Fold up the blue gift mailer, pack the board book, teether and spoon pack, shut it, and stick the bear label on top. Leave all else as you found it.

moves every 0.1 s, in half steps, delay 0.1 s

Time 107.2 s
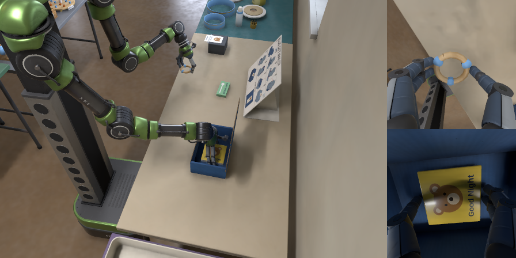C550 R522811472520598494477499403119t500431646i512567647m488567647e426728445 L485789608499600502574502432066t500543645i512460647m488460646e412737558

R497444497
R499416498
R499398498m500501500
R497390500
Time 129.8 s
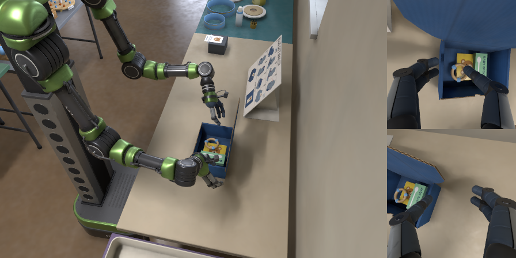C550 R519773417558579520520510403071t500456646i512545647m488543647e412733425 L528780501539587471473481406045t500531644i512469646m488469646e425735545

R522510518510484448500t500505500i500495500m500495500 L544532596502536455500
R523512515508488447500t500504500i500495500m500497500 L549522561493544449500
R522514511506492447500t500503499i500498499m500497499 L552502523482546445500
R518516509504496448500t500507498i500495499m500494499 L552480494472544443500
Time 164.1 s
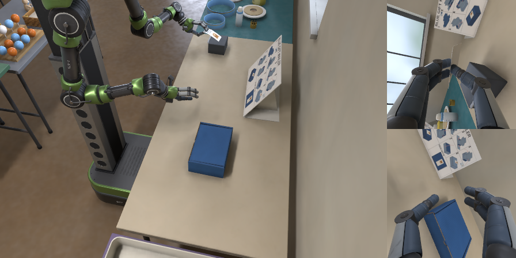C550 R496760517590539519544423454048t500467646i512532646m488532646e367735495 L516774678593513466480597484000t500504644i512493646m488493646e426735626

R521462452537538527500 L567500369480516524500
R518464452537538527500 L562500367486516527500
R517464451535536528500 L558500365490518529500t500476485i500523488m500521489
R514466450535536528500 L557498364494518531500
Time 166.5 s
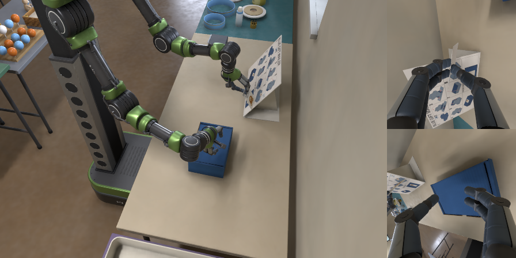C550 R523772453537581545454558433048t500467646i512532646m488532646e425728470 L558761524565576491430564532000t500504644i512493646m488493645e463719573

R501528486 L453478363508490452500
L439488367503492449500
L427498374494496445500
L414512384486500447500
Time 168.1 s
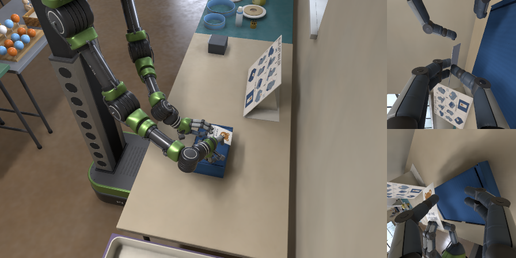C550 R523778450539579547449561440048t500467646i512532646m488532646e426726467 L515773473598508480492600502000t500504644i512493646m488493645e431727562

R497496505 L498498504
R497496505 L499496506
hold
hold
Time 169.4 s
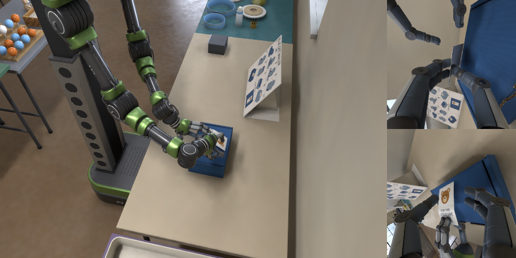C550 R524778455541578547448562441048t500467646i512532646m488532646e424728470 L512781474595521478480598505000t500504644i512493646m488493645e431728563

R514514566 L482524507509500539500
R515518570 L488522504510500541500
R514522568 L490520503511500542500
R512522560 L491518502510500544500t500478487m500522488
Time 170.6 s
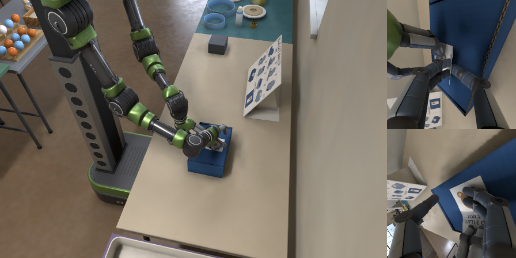C550 R528788474541579546448562441044t500467646i512528645m488528645e423730478 L507790475571568483434573516000t500505645i512493646m488493645e439722557

Ri500507502m500506502
R499510506i500508502m500507502
Ri500509502m500508502
Ri500510503m500509503 Lt500482490i500518491m500516491
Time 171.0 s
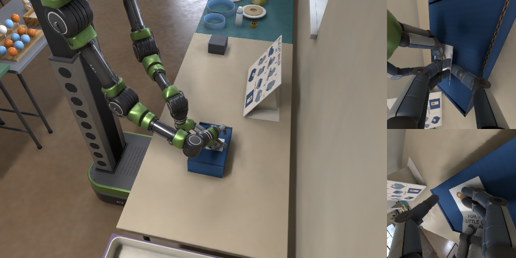C550 R528788474541579546448562441043t500467646i512527645m488527645e424730478 L507790475571568483433573516000t500505645i512493646m488494645e439722557

Ri500511503m500510503 Lt500494497i500506497m500506497
Ri500512503m500511503 Lt500501500i500499500m500499500
Ri500513502m500511502 Lt500502500i500498500m500498500
Ri500513502m500512502 Lt500503500i500497500m500497500
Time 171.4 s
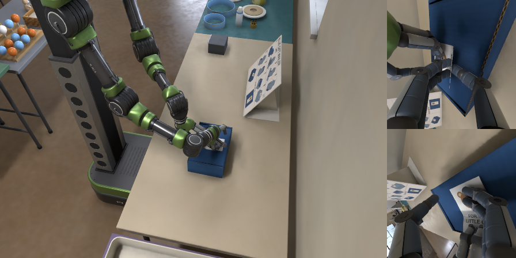C550 R528788474541579546448562441044t500467646i512528646m488528646e424730478 L507790475571568483433573516000t500506645i512493647m488493646e439722557

Ri500514502 Lt500504500i500496500m500496500
Ri500515502m500513502 Lt500511500i500492500m500491501
Ri500515502 Lt500512500i500493500m500493501
Ri500516502m500513502 Lt500511499
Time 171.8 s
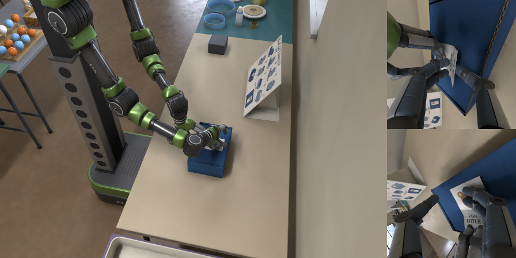C550 R528788474541579546448562441045t500467646i512529646m488529646e424730478 L507790475571568483434573516011t500514646i512487647m488487646e439722557

Ri500516502m500514502
Ri500517502
Rm500514501 L491498505t500504500m500499500
Ri500517502m500515501 L487496506t500504501
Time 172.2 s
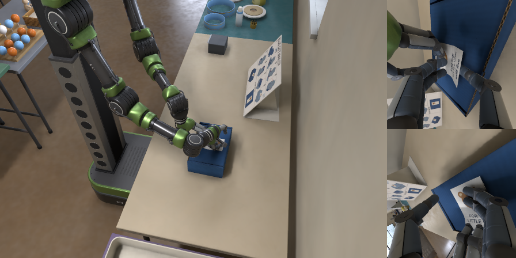C550 R529788474541579546448562441046t500467646i512530646m488530647e424730478 L508790475571568483434573516019t500520644i512484647m488484646e440722557

Ri500518502 L479496506t500503501
L471494508t500502501
Rm500515501 L462496510t500501500
Ri500518501 L455496511
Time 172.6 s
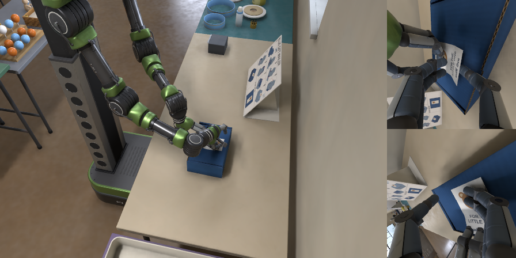C550 R528788474541579546447561441047t500467646i512530646m488532646e423730478 L506789476572568483434574515021t500521646i512483647m488483646e438723558

L450496512t500499500
Ri500518502 L450496512
Ri500518502 L462496510t500498499
Rm500513502
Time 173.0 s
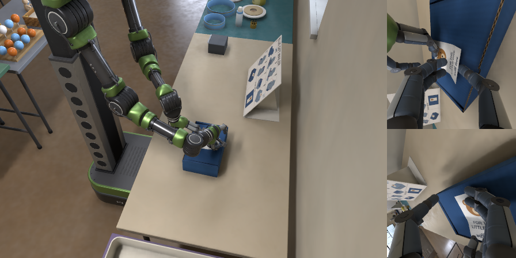C550 R528787474540579546447561441048t500467646i512532646m488533646e423730478 L499789478572568483434574515020t500520647i512483647m488483646e435726561

hold
Lt500499499
Lt500499500
hold
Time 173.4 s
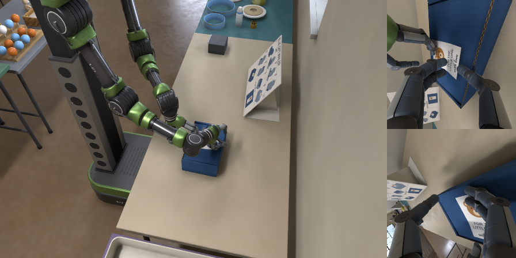C550 R528787474541579546448561441049t500467646i512533646m488533646e424730478 L496788478571568483434573516018t500519645i512483647m488483646e433727563

Rm500512502
L502502499
L503502497
L503502497
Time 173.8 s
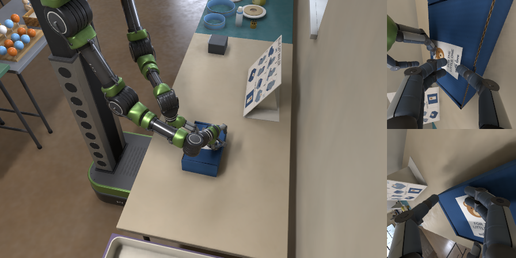C550 R528787474541579546448561441049t500467646i512532646m488533646e424730478 L497789478571568483434573516018t500518645i512483647m488483646e433727562

Ri500516502 L504502499
hold
Rm500511503
hold
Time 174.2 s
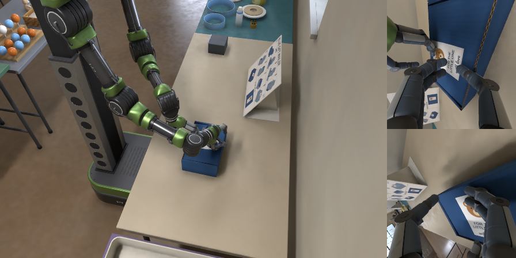C550 R528787474541579546448561441048t500467646i512532647m488533646e424730478 L497789478571568483434573516018t500518645i512483647m488483646e434726562

L500500503t500503500i500496500m500497500
R499510506 L493492513t500506500i500494500m500494500
R499500506 L483484529i500494500
R498488504 L464476557499500496500
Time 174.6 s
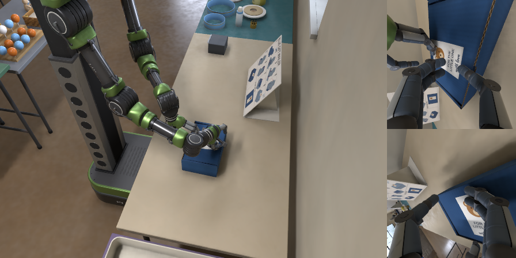C550 R528787474541579546448561441049t500467646i512533647m488533648e424730478 L497788479571568483434573516025t500522645i512480647m488480646e433727563

R495478504 L449474583497502490500
R472472510i500511500m500507500 L437470600494502479500
R445470518500502500500i500506499m500500499 L434464602493500472500
R442484521i500492499m500492498 L436460598492500468500
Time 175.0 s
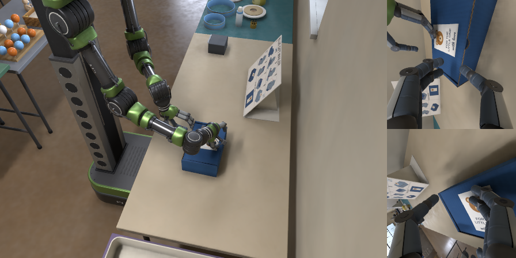C550 R526784475541579546448562441060t500467646i512546648m488542649e421732479 L488784493576562481439578515030t500524645i512477647m488477646e425734578

R457502517i500487499m500491498 L443460592494498467500
R480522511i500487499m500492498 L457464581493500469500
R495530504m500496499 L472468567494500474500
R501532502 L484478544496500483500
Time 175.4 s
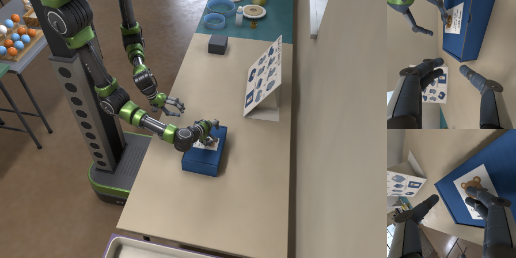C550 R519784478541579546447562442050t500467646i512534647m488533647e413735483 L479776509586546478455589511030t500524645i512477647m488477646e416738600

R500526500
R497518503 L495496507
hold
R497500503
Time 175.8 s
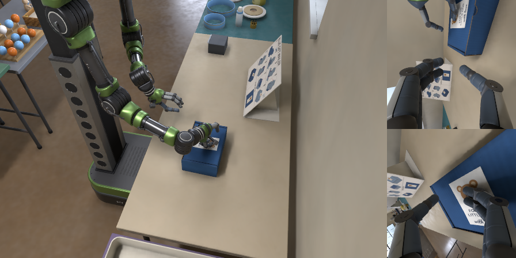C550 R519788477541579546447562442046t500467646i512529646m488530646e414734483 L477774513589541478460591510030t500524645i512477647m488477646e414738607

R498486504i500504501m500503501
R498472504i500505501
R493460503
R469462510i500501500
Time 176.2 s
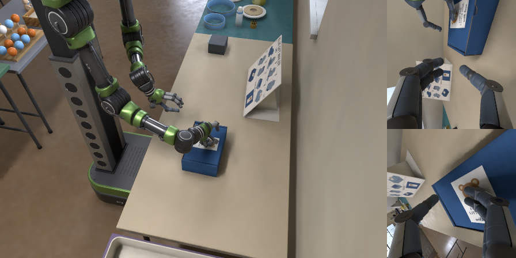C550 R520786478541579546447561442048t500467646i512532647m488532647e413734483 L478774512589541478460591510030t500524645i512477647m488477646e414738607

R443470515i500499500
R433490518
R437510517
R458526511 L500500503
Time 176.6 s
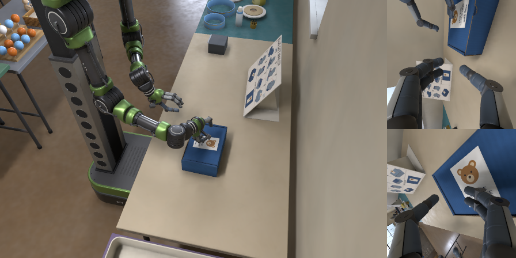C550 R510781480541579546447561442048t500467646i512532647m488532647e405737487 L477774513589541478460591510030t500524645i512477647m488477646e414738607

R481534505
R496534501
R498528501
R498518501
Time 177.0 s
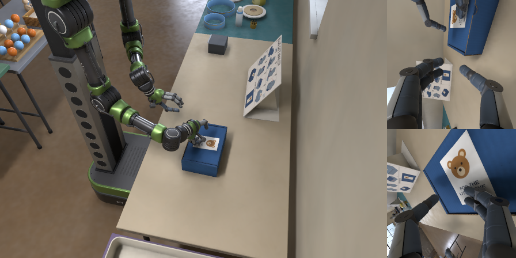C550 R507787481541579546447562442048t500467646i512532647m488532647e402737489 L478774513589541478460591510030t500524645i512477647m488477646e414738607

Rm500501500
R498498504i500502500m500502500
R498486504i500503500
R498470501i500504500m500503501
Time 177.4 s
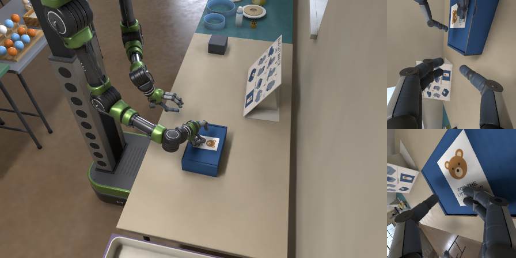C550 R506788481541579546447561442046t500467646i512530646m488530646e402737489 L477774513589541478460591510030t500524645i512477647m488477646e414738607

R496454498i500502500
R486436486i500501500
R473422470i500499500m500499500
R454414450
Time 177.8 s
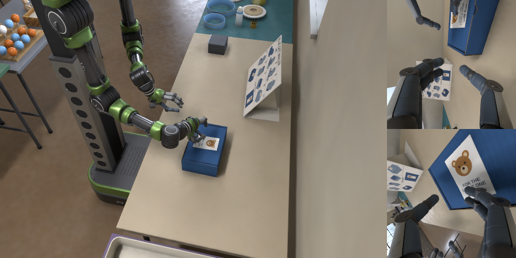C550 R505779479541579546447561442049t500467646i512533646m488533647e401738489 L478774513589541478460591510030t500524645i512477647m488477646e414738607

R440416433
R431422414
R432428406
R451450429
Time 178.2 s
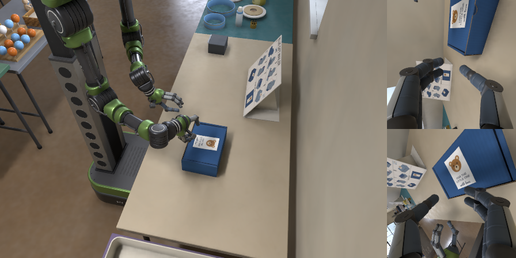C550 R496766468541579546447562442048t500467646i512532646m488532647e398738489 L477774513589541478460591510030t500524645i512477647m488477646e414738607

R475476463
hold
hold
hold
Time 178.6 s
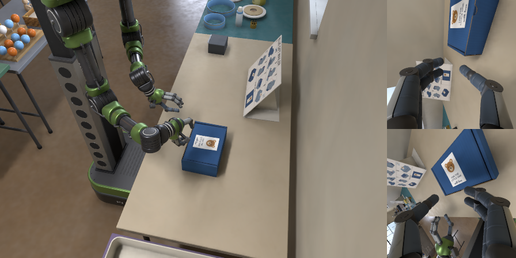C550 R490760459541579546447562442048t500467646i512532646m488532647e399737486 L478774513589541478460591510030t500524645i512477647m488477646e414738607

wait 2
R498498501 L497498503
L494498502
hold
R498500501
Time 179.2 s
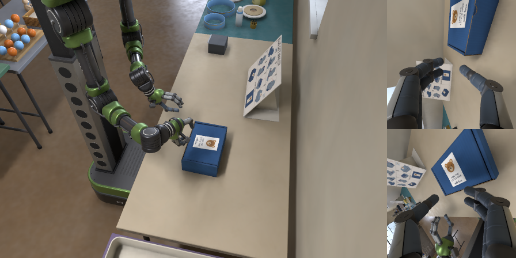C550 R490760459541579546447562442048t500467646i512532646m488532647e400737486 L477774513589541478460591510030t500524645i512477647m488477646e414738607

hold
hold
hold
hold
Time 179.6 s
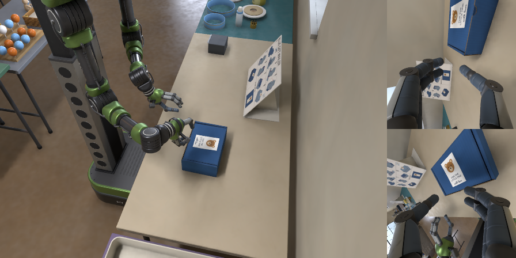C550 R490760459541579546447562442048t500467646i512532646m488532647e400737486 L477774513589541478460591510030t500524645i512477647m488477646e414738607

R500498503
hold
hold
R498498501
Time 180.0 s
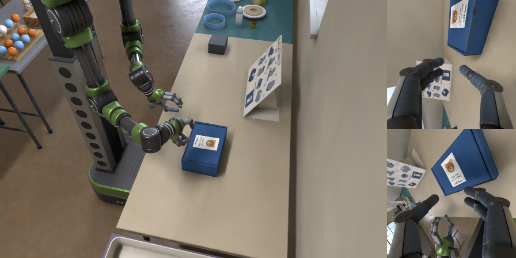C550 R490760459541579546447562442048t500467646i512532646m488532647e400737486 L477774513589541478460591510030t500524645i512477647m488477646e414738607

hold
hold
hold
hold
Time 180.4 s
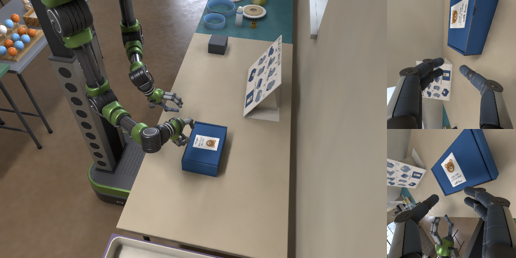C550 R490760459541579546447562442048t500467646i512532646m488532647e400737486 L477774513589541478460591510030t500524645i512477647m488477646e414738607

done
